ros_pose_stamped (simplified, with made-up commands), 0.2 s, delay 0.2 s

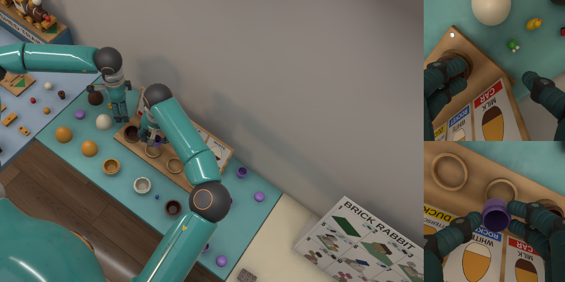R 527 35 102, 0 0 -100, -48 88 0, 26, tips 0 -21 145, 12 21 146, -12 22 146. L 551 191 86, 4 -9 -100, 74 67 -2, 60, tips 0 39 145, 12 -38 147, -12 -38 147. Base. Camera 102 -298 1216, 42 16 -89, 58 -80 13
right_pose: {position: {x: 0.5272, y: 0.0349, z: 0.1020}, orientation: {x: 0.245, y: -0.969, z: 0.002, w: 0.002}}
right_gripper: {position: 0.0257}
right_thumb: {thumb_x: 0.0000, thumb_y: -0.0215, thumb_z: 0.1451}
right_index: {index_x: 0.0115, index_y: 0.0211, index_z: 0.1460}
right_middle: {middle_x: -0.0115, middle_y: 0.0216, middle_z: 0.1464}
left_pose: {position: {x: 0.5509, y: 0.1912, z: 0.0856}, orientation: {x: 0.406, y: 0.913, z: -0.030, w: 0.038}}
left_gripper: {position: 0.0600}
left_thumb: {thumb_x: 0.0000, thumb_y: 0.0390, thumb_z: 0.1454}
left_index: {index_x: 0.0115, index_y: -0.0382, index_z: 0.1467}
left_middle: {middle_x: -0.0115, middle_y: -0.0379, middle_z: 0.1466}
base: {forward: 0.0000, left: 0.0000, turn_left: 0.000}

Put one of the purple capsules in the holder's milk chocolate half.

right_pose: {position: {x: 0.5268, y: 0.1123, z: 0.1009}, orientation: {x: 0.245, y: -0.969, z: 0.001, w: 0.002}}
right_gripper: {position: 0.0109}
right_thumb: {thumb_x: 0.0000, thumb_y: -0.0136, thumb_z: 0.1428}
right_index: {index_x: 0.0115, index_y: 0.0159, index_z: 0.1447}
right_middle: {middle_x: -0.0115, middle_y: 0.0153, middle_z: 0.1448}
left_pose: {position: {x: 0.5931, y: 0.2741, z: 0.0670}, orientation: {x: 0.509, y: 0.861, z: 0.002, w: -0.002}}
left_gripper: {position: 0.0608}
left_thumb: {thumb_x: 0.0000, thumb_y: 0.0394, thumb_z: 0.1454}
left_index: {index_x: 0.0115, index_y: -0.0387, index_z: 0.1467}
left_middle: {middle_x: -0.0115, middle_y: -0.0384, middle_z: 0.1466}
base: {forward: -0.0001, left: 0.0000, turn_left: 0.000}
